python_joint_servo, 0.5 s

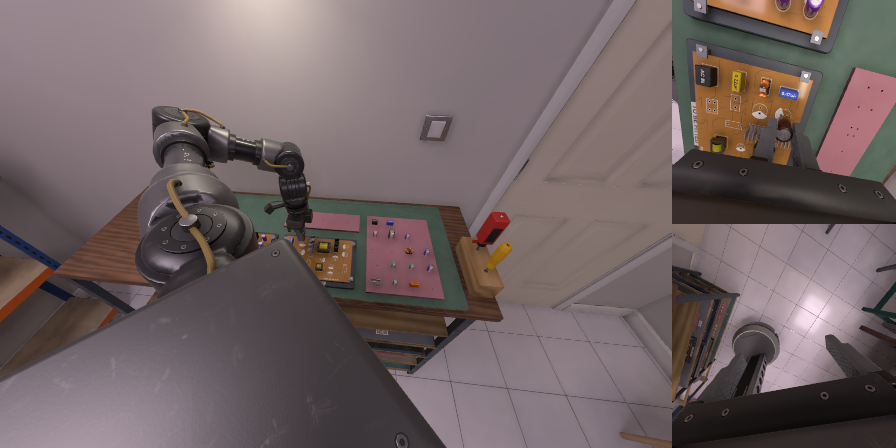R joints -25 136 24 109 -66 35 137, 450 -444 386, 0 0 -100, 0 -100 0, 110. L joints 87 89 -112 113 -67 -10 71, 306 558 79, 0 0 -100, 67 74 0, 21. Torso joints 837. Base. Head 54 47. Camera 96 65 683, 40 56 -73, 81 -59 0
right.servo_j([-0.438, 2.375, 0.428, 1.898, -1.157, 0.616, 2.385])
right.gripper.move(0.110)
left.servo_j([1.512, 1.545, -1.947, 1.973, -1.165, -0.167, 1.231])
left.gripper.move(0.021)
torso.move(0.837)
base.move(0.000, 0.000, 0.000)
head.move(0.942, 0.813)

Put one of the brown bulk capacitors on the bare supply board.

right.servo_j([-0.439, 2.376, 0.428, 1.897, -1.156, 0.616, 2.385])
left.servo_j([1.479, 1.531, -1.966, 1.953, -1.113, -0.180, 1.217])
left.gripper.move(0.000)
head.move(0.939, 0.813)
